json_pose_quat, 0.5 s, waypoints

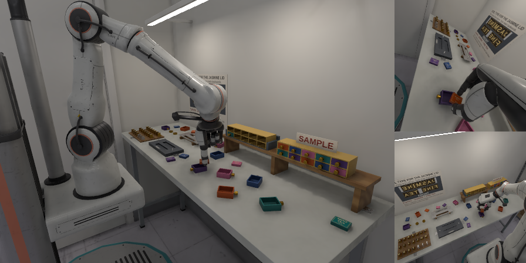R 439 -120 56, 2 2 -100, 56 83 3, 14, tips 22 40 177, 22 88 178, 10 64 90, -14 60 81, -31 59 73. Base. Camera -42 -792 405, 54 80 -28, 82 -57 -4
{"arm": {"position": [0.439, -0.120, 0.056], "rotation": [0.008, 0.293, 0.956, 0.012], "gripper": 0.014, "thumb": [0.022, 0.040, 0.177], "index": [0.022, 0.088, 0.178], "middle": [0.010, 0.064, 0.090], "ring": [-0.014, 0.060, 0.081], "little": [-0.031, 0.059, 0.073]}, "base": [0.000, 0.000, 0.000]}

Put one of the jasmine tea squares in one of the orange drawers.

{"arm": {"position": [0.407, -0.260, 0.055], "rotation": [0.001, 0.380, 0.925, 0.003], "gripper": 0.000, "thumb": [0.023, 0.049, 0.175], "index": [0.022, 0.081, 0.176], "middle": [0.009, 0.064, 0.090], "little": [-0.030, 0.059, 0.073]}}
